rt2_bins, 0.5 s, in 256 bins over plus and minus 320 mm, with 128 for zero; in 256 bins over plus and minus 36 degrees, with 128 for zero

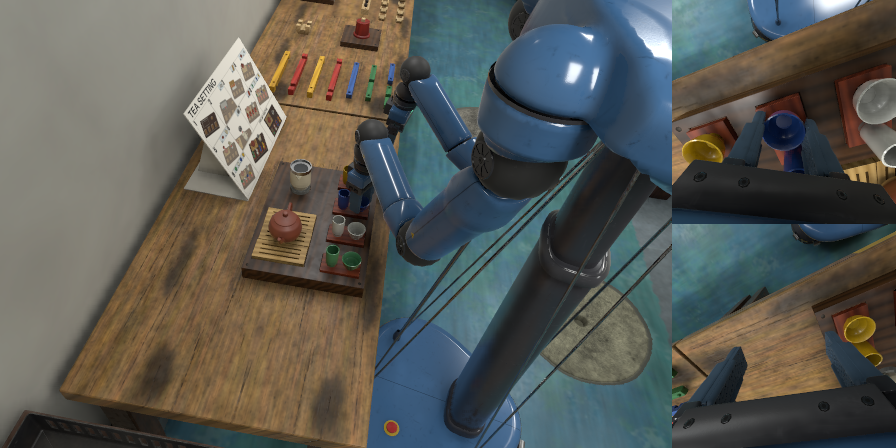R 332 -372 152, 11 -6 -99, 7 100 -6, 94. L 351 -162 74, 0 0 -100, 32 95 0, 44. Base. Camera 162 761 985, 18 -66 -73, -94 -34 8

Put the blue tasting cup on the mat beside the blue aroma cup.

0 128 128 128 128 128 128 0 128 128 127 128 128 128 100 128 128 128
